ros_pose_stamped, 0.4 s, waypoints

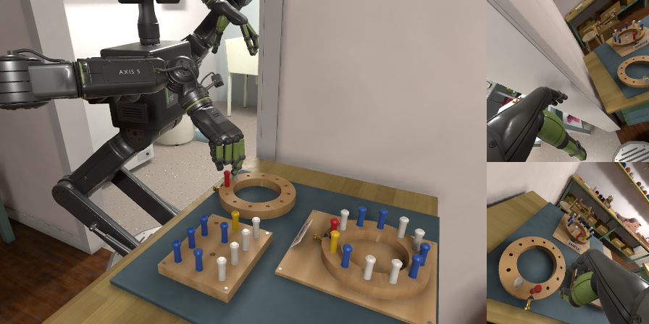R 387 -367 106, 1 -1 -100, 94 -33 1, 11, tips 15 29 124, 15 67 125, 6 42 72, -10 41 63, -22 40 57. L 295 -5 309, 0 0 -100, -100 0 0, 96, tips 15 12 123, 21 -106 124, 4 -106 125, -13 -107 122, -28 -104 102. Camera 600 -1012 441, -24 87 -43, 96 26 0
right_pose: {position: {x: 0.3868, y: -0.3673, z: 0.1064}, orientation: {x: 0.815, y: 0.580, z: 0.001, w: 0.007}}
right_gripper: {position: 0.0108}
right_thumb: {thumb_x: 0.0150, thumb_y: 0.0287, thumb_z: 0.1238}
right_index: {index_x: 0.0150, index_y: 0.0666, index_z: 0.1250}
right_middle: {middle_x: 0.0061, middle_y: 0.0424, middle_z: 0.0719}
right_ring: {ring_x: -0.0102, ring_y: 0.0410, ring_z: 0.0634}
right_little: {little_x: -0.0219, little_y: 0.0398, little_z: 0.0569}
left_pose: {position: {x: 0.2952, y: -0.0048, z: 0.3089}, orientation: {x: 0.707, y: -0.707, z: -0.001, w: 0.001}}
left_gripper: {position: 0.0960}
left_thumb: {thumb_x: 0.0151, thumb_y: 0.0120, thumb_z: 0.1231}
left_index: {index_x: 0.0211, index_y: -0.1057, index_z: 0.1242}
left_middle: {middle_x: 0.0040, middle_y: -0.1062, middle_z: 0.1253}
left_ring: {ring_x: -0.0125, ring_y: -0.1069, ring_z: 0.1215}
left_little: {little_x: -0.0281, little_y: -0.1044, little_z: 0.1022}

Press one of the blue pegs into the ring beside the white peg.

right_pose: {position: {x: 0.3847, y: -0.5072, z: 0.0930}, orientation: {x: 0.843, y: 0.537, z: -0.003, w: -0.003}}
right_gripper: {position: 0.0115}
right_thumb: {thumb_x: 0.0150, thumb_y: 0.0286, thumb_z: 0.1239}
right_index: {index_x: 0.0148, index_y: 0.0658, index_z: 0.1249}
right_middle: {middle_x: 0.0062, middle_y: 0.0425, middle_z: 0.0733}
right_ring: {ring_x: -0.0102, ring_y: 0.0401, ring_z: 0.0656}
right_little: {little_x: -0.0215, little_y: 0.0387, little_z: 0.0600}
left_pose: {position: {x: 0.2953, y: -0.0043, z: 0.3091}, orientation: {x: 0.707, y: -0.707, z: -0.001, w: 0.001}}
